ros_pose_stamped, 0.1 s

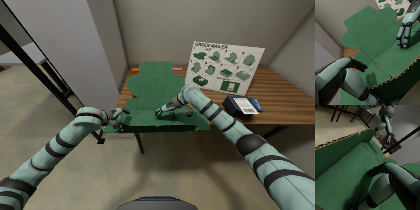R 553 -47 793, 1 2 -100, 9 100 2, 81, tips 13 -6 103, 18 88 105, 4 90 105. L 508 166 824, 5 -26 -96, -99 7 -7, 81, tips 13 11 103, 18 -89 104, 4 -89 105. Base. Head 0 34. Camera 199 0 1278, 68 0 -73, 0 -100 0
right_pose: {position: {x: 0.5529, y: -0.0469, z: 0.7934}, orientation: {x: 0.046, y: 0.999, z: 0.011, w: 0.004}}
right_gripper: {position: 0.0806}
right_thumb: {thumb_x: 0.0128, thumb_y: -0.0060, thumb_z: 0.1028}
right_index: {index_x: 0.0178, index_y: 0.0877, index_z: 0.1047}
right_middle: {middle_x: 0.0035, middle_y: 0.0895, middle_z: 0.1052}
left_pose: {position: {x: 0.5082, y: 0.1658, z: 0.8244}, orientation: {x: 0.671, y: -0.729, z: 0.116, w: 0.070}}
left_gripper: {position: 0.0806}
left_thumb: {thumb_x: 0.0127, thumb_y: 0.0110, thumb_z: 0.1031}
left_index: {index_x: 0.0178, index_y: -0.0889, index_z: 0.1043}
left_middle: {middle_x: 0.0036, middle_y: -0.0894, middle_z: 0.1052}
base: {forward: 0.0000, left: 0.0000, turn_left: 0.000}
head: {pan: -0.002, tilt: 0.595}

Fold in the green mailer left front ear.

right_pose: {position: {x: 0.5516, y: -0.0478, z: 0.7855}, orientation: {x: 0.041, y: 0.999, z: 0.000, w: 0.000}}
right_gripper: {position: 0.0670}
right_thumb: {thumb_x: 0.0124, thumb_y: -0.0045, thumb_z: 0.1030}
right_index: {index_x: 0.0178, index_y: 0.0890, index_z: 0.1046}
right_middle: {middle_x: 0.0065, middle_y: 0.0833, middle_z: 0.1070}
left_pose: {position: {x: 0.5313, y: 0.1589, z: 0.8277}, orientation: {x: 0.677, y: -0.722, z: 0.122, w: 0.076}}
left_gripper: {position: 0.0805}
left_thumb: {thumb_x: 0.0124, thumb_y: 0.0102, thumb_z: 0.1031}
left_index: {index_x: 0.0177, index_y: -0.0891, index_z: 0.1045}
left_middle: {middle_x: 0.0036, middle_y: -0.0895, middle_z: 0.1052}
